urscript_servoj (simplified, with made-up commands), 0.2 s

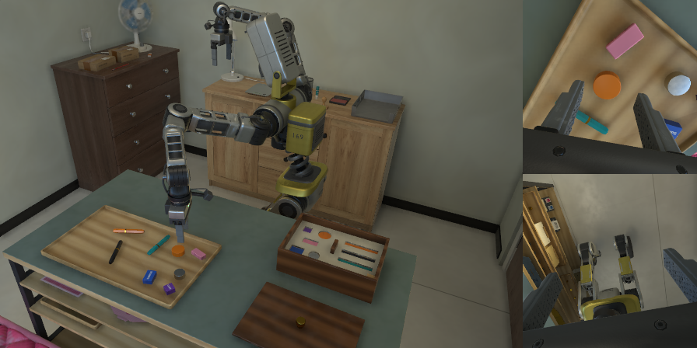R joints 156 15 -126 72 -29 103 -137, 390 -103 1246, 0 0 -100, 0 -100 0, 110. L joints 111 40 89 91 73 77 74, 84 657 923, 0 -1 -100, -40 92 0, 55. Torso joints 357. Base. Camera -554 1466 1747, 36 -78 -51, -90 -44 4
right: servoj([2.7162, 0.2630, -2.1941, 1.2515, -0.5080, 1.8028, -2.3922])
right: rq_move(0)
left: servoj([1.9452, 0.6976, 1.5487, 1.5956, 1.2790, 1.3514, 1.2904])
left: rq_move(128)
set_torso([0.357])
set_base([0.000, 0.000, 0.0000])

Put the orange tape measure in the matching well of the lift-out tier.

left: servoj([1.9106, 0.6973, 1.6174, 1.5551, 1.2971, 1.3180, 1.3429])
